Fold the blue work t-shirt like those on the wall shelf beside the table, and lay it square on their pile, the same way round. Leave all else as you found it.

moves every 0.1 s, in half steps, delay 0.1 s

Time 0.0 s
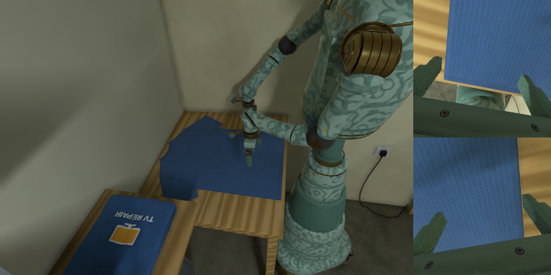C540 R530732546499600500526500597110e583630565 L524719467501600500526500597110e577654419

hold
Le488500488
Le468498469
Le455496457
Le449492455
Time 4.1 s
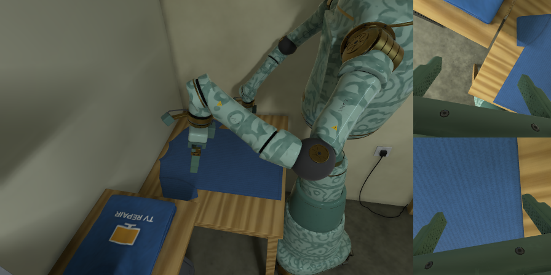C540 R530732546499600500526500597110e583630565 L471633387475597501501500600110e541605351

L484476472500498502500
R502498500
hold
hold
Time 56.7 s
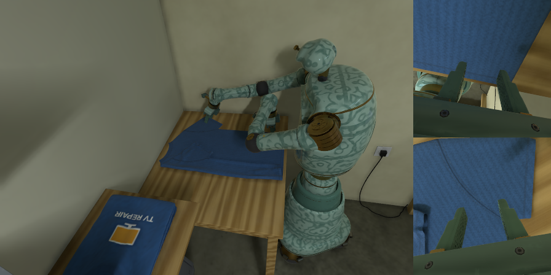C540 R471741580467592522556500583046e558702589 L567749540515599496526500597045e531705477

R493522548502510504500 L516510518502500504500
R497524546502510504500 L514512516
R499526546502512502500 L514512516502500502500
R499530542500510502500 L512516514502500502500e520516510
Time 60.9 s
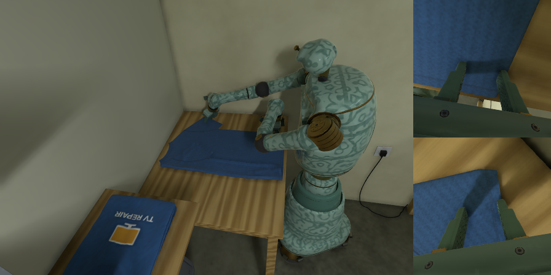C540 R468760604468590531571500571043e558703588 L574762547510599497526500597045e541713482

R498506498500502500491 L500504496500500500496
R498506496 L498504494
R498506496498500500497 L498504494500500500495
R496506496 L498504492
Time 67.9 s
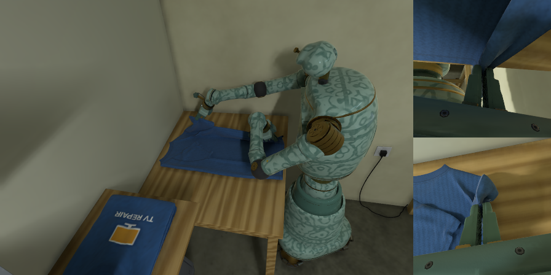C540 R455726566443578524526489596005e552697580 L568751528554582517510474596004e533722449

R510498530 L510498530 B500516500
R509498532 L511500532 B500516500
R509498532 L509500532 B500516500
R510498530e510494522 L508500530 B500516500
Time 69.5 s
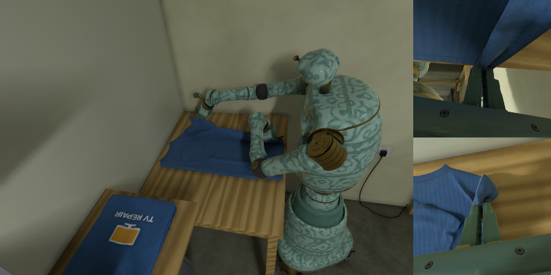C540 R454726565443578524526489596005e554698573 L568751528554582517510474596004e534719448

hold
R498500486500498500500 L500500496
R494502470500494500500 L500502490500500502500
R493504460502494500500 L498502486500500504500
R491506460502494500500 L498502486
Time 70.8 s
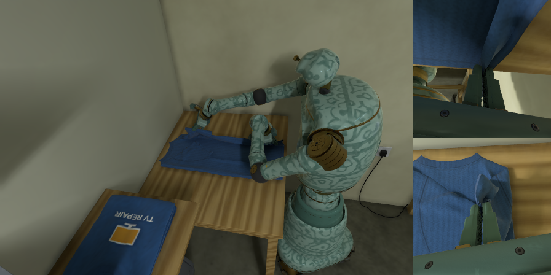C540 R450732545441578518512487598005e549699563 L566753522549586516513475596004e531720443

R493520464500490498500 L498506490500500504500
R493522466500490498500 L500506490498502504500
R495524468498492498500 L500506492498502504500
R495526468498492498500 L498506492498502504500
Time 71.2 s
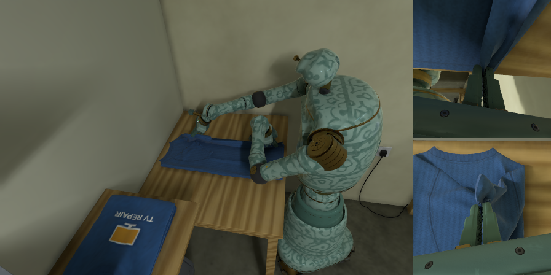C540 R448736538441579515506486599005e547700558 L566754520547587515514476596004e531720442

R494530470498492498500 L498506492498502504500
R494532470500490498500 L500506492498502504500
R494534474500492498500 L500506492498500504500
R494534476498492498500 L500506494498500504500
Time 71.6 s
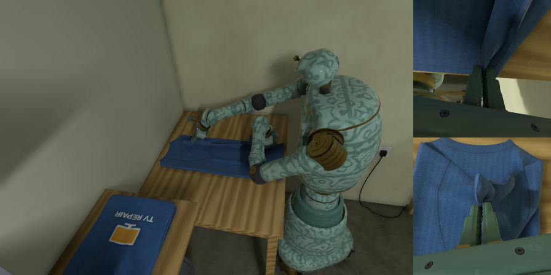C540 R446743532441580510500487599005e546701553 L566755518545589513516478596004e530720441

R496534478498492498500 L500506494498502504500
R496534478498492498500 L500506496498502504500
R496534482500492498500 L500506496498500504500
R498530484500494498500 L500506496498500504500
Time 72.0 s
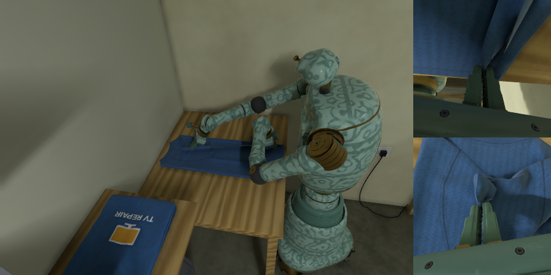C540 R445750527442581506494488599005e545702548 L565757517542590512517480596004e530720441

R500518490
hold
hold
hold
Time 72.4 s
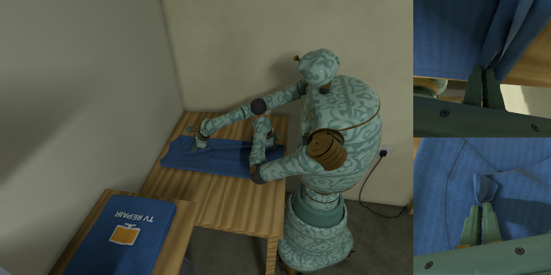C540 R444755525443582505491488599005e545703545 L565758517540591511518481597004e530720441

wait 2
Le480478500
Le456448503
Le446430505
Le450424509
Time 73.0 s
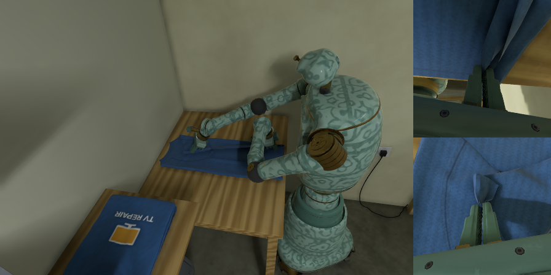C540 R445755525443582505491488599005e545703545 L566758517540591511518481597004e526715441

L500500498e458420513
Le466416517
Le474416522
R500500498500498500500 L498498500e482422524
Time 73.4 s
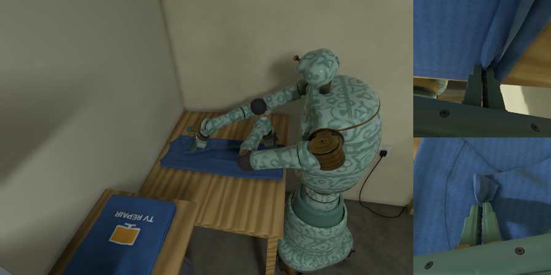C540 R444755525443582505491488599005e545702545 L566758517540591511518481596004e515694446

R498502498498496498500 L498500500496502500500e494450524
R496502498494496498500 L500502498492504502500
R496504498492496498500 L502502498490504502500
R496504496492496498500 L502502500490504502500
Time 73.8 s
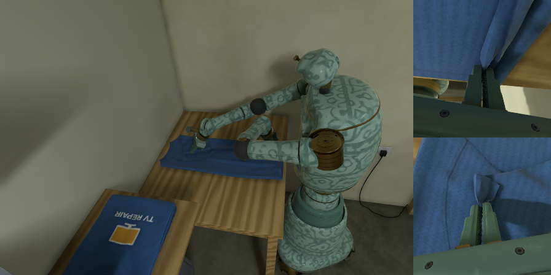C540 R444755524444583501489491599005e544702544 L565758517540591507520484597004e515687450

R496504496494496498500 L504502500490504502500
R496502496496496498509 L502504500490504502510e510484524
R498500496496496498500
R500498500498498498510 L500500500498502502520
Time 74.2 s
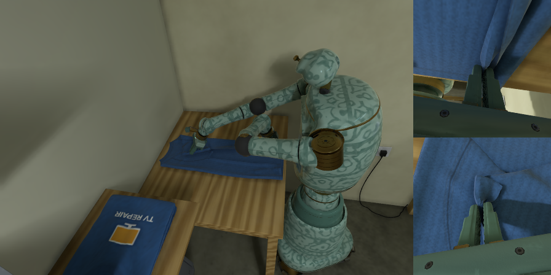C540 R443756524445584496486495599014e543700542 L566759517539592499523491597014e517684454

R502498500496498500500
R500498500494496500500 L500498498498500500500
Re496490506 L502500500498500500500
hold
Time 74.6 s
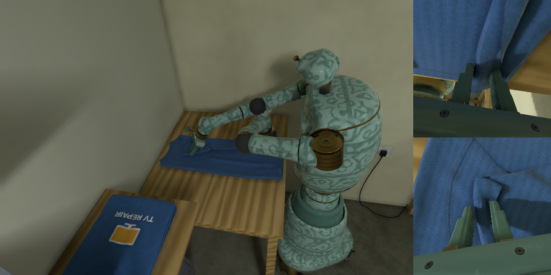C540 R443756524446584493484498599024e543700543 L566759517538592498523492597024e517684455

R502500500500500500510e496488508 L502500500500500500510
R502500498498498500500e498490508 L500498498498500500500
R502498500494496498500
R504500496492496498500 L500500496494502502500
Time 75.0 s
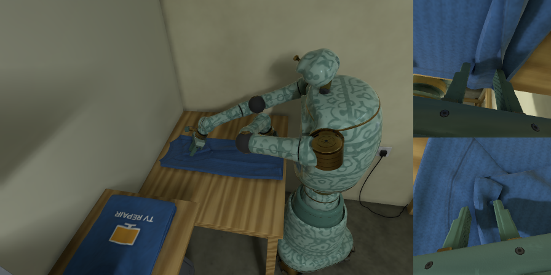C540 R443756524446584491483499599034e542698544 L566759517538592497523493597034e517684455

R504498490494496498500 L498500490492504504500
R504498484494496496500 L496498484490504504500
R504498482494496496500 L496498480492504502500
R504498480492496496500 L494500478492504502500
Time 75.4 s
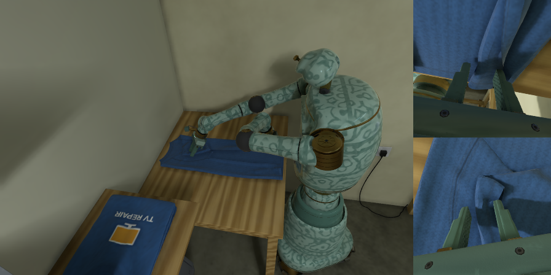C540 R443756522448584486480504598034e542698543 L565759515537593492525499597034e518683457

R504498480492494496500 L494500478492504502500
R506498478492494496500 L494500478494502502500
R506498476494496496500 L496500476496502500500
R506498472496496498500 L496500476496502498500
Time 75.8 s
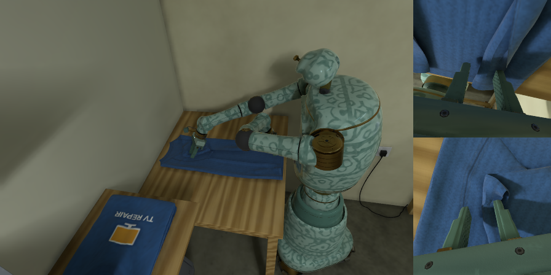C540 R444756518451585479476510597034e541697541 L564759510535593486528504596034e517681456

R506498470496498498500 L494498474
R507498468496498498500 L492498472496500498500
R507498464496498498500 L492500472
R507498462498498496500 L494500474
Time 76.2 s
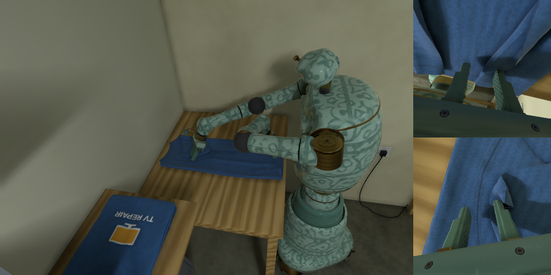C540 R445756512453585476475514596034e541697539 L562759505536592484528506596034e515681453

R507498462498498496500 L494500478496502498500
R509496466496498498500 L494500480
R510498470496498498500 L496498484
R510498478 L496494486
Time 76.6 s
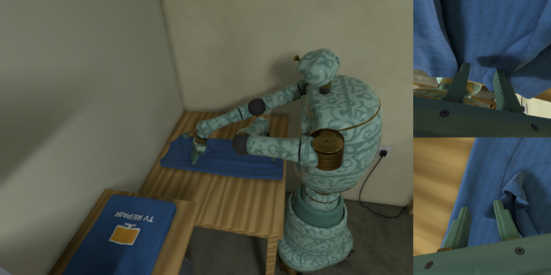C540 R447756503456585473473517595034e541697535 L561759500537591482529507595034e513680449

R512496482498500498500 L496490488502500502500
R512492488500502496500 L494488490
R512486490 L492484490502498502500
R512480488502502498500 L490480490
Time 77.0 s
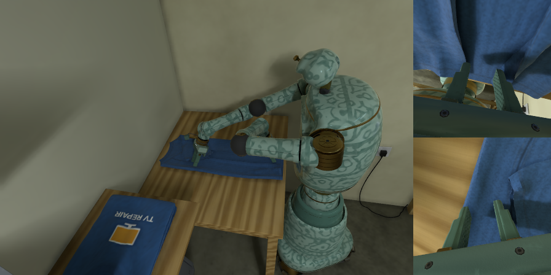C540 R449755500457586472474518595034e541698536 L560758497536591482529507595034e512679447

R512478490502504498500 L492476492
R512472494502504498500 L492476494502500500500
R512470496502504498500 L492474496
R512468494502504498500 L492474498502500502500
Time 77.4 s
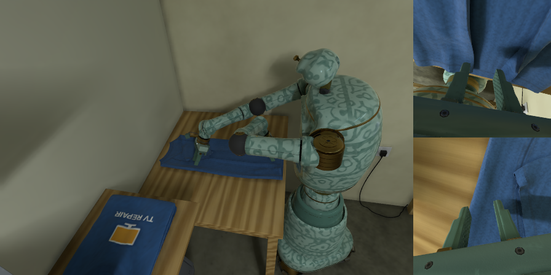C540 R451751498458587474477517596034e542698539 L558753496536592484528506596034e510675444

R510468494502502498500 L492472498
R510468494502502496500 L492474500
R510470496e496484510 L492476500
R508478496500502498500e496488510 L494482500502500500500
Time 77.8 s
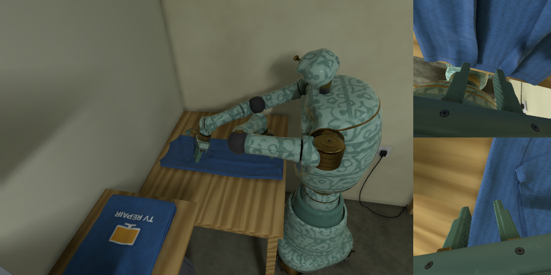C540 R454744497459588477479516597034e542697541 L556747495535592485528505596034e509671442

hold
L500498500500500500500
hold
L502500500
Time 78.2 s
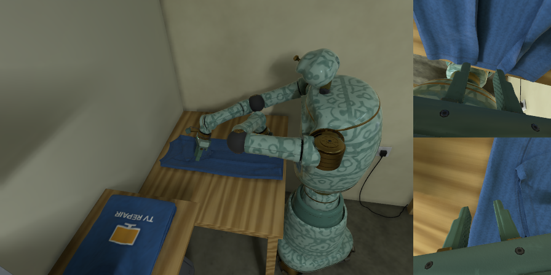C540 R454741497460589477480516597034e541695543 L555745495535593485528504596034e509669441

B493500500
B479500500
B463500500
B452500500
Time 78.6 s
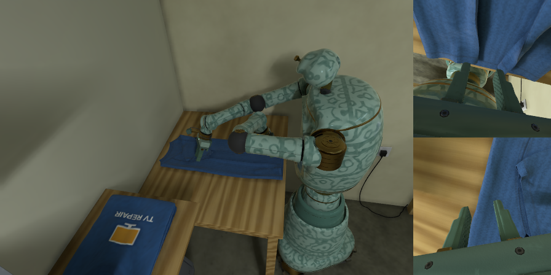C540 R457742496460589477480516597034e545696542 L557746495536592485528504596034e512669440

B447500500
B448500501
B456500501
B470500500
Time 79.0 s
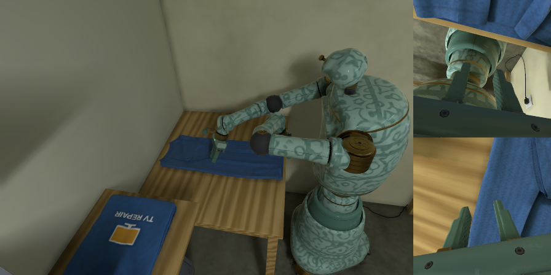C540 R478741490460589477480516597034e565695536 L579745489535593485528504596034e533669435

B487500500
hold
hold
hold
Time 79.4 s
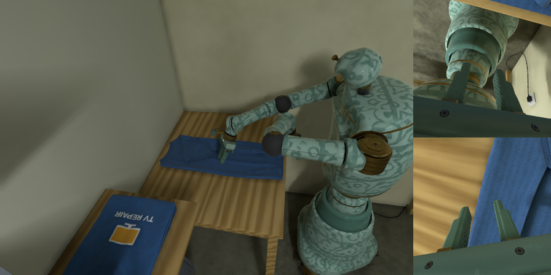C540 R486741488460589477480516597034e572696534 L586745487535593485528504596034e540669433

hold
hold
hold
R500498500 L500498500
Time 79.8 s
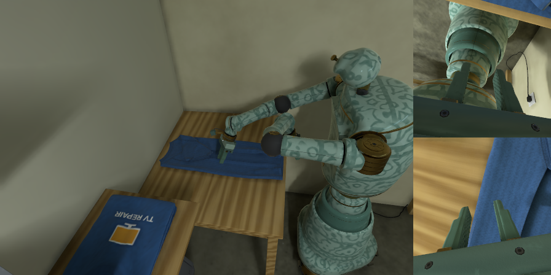C540 R486741488460589477480516597034e572695534 L586745487535593485528504596034e540669433

R502486500e504496494 L502490500e504480502
R502470500e508484484 L502474500e510456504
R502456500e512470478 L502458500500500502500e514438502
R502446498500500502500e512462476 L502448498e514434500
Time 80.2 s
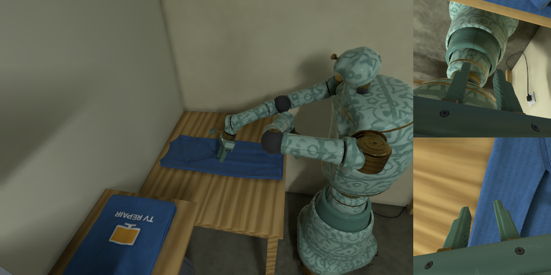C540 R485737488460589477480516597034e574692532 L586742487535593485528504596034e542661433

R502446498e510458478 L500446498e514436498
R500454500e510456478 L500454500e512444498
R500458500e508454478 L500458500e512450498
R502460500e508456478 L502458500e512452498
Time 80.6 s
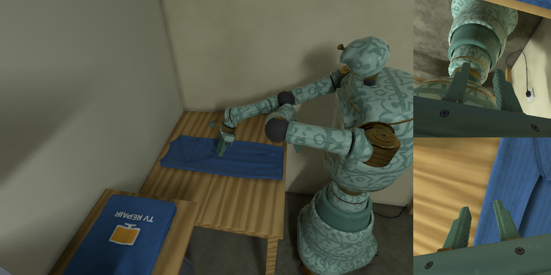C540 R486728488459588477480516597034e575685528 L586732487534593486528505596034e544651433

R502458498e508454478 L502458500e512454498
R502460500e508452476 L502458500e512454498
R500466500e508450472 L500464500e510456498
R500478500e506458472 L500476500500500498500e508468500
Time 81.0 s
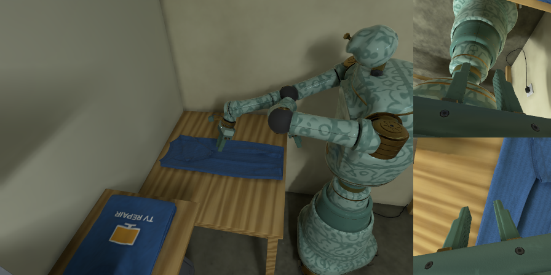C540 R486719488459588477480516597034e577675524 L586723487534593485528505596034e546641433

R502492500500500498500e504482480
hold
hold
hold
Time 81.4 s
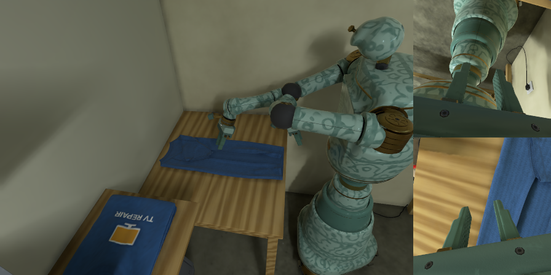C540 R486717488460589477480516597034e578670519 L586721487535592485528505596034e548638433

hold
R518498520504496498500 L492500492502508502500
R535502543508492496503 L480504486504516504503
R545506555508490494500 L476508486504520506500
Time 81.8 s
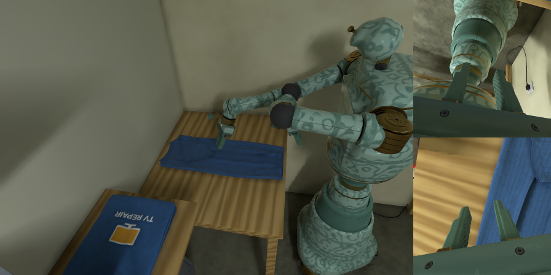C540 R487716490461589477479515597034e579672521 L585720486535593485530504595034e547637432

R549506557508488492504 L476508484506522506500
R551506557508488492500 L476508482506522504500
R551508557508488492500 L474510482506522504500
R553510557510488492500 L474512484506524506500
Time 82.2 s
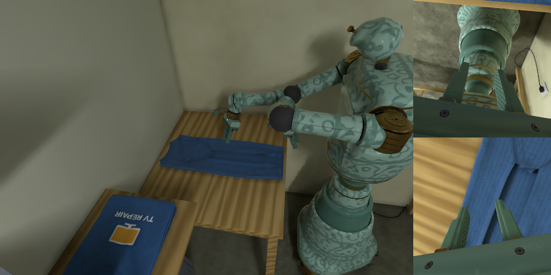C540 R498718503467592481471510595038e586683534 L579723483528595484546501589037e546639428

R553510557510486490504 L476510484506524506503
R555510553510486490500 L476512484504526506500
R553510547510486490500 L476512484506526506500
R553514541510486490500 L476514486506526506500
